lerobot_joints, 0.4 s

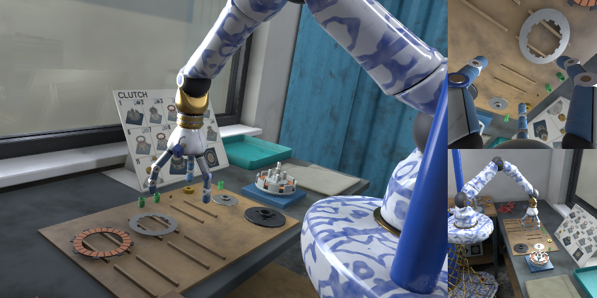R joints -60 47 -29 96 30 44 -16, 448 310 95, 1 0 -100, 84 54 1, 126, tips 0 -71 147, 61 35 147, -61 35 147. Torso joints 528. Base. Camera -345 534 426, 90 -36 -27, -33 -93 13
{"j1.pos": -59.6, "j2.pos": 47.1, "j3.pos": -28.9, "j4.pos": 96.3, "j5.pos": 29.8, "j6.pos": 44.2, "j7.pos": -16.2, "grip.pos": 89, "thumb_x.pos": 0.0, "thumb_y.pos": -71.4, "thumb_z.pos": 147.0, "index_x.pos": 61.5, "index_y.pos": 34.8, "index_z.pos": 147.1, "middle_x.pos": -61.4, "middle_y.pos": 35.0, "middle_z.pos": 147.0, "t1.pos": 528.2, "forward.pos": 0.0, "left.pos": 0.0, "turn_left.pos": 0.0}

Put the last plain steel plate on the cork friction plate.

{"j1.pos": -64.6, "j2.pos": 53.9, "j3.pos": -26.7, "j4.pos": 90.1, "j5.pos": 31.5, "j6.pos": 43.0, "j7.pos": -9.0, "grip.pos": 88, "thumb_x.pos": 0.0, "thumb_y.pos": -71.9, "thumb_z.pos": 147.0, "index_x.pos": 61.5, "index_y.pos": 34.7, "index_z.pos": 146.9, "middle_x.pos": -61.8, "middle_y.pos": 35.0, "middle_z.pos": 146.9, "t1.pos": 528.4, "forward.pos": 0.0, "left.pos": 0.0, "turn_left.pos": 0.0}
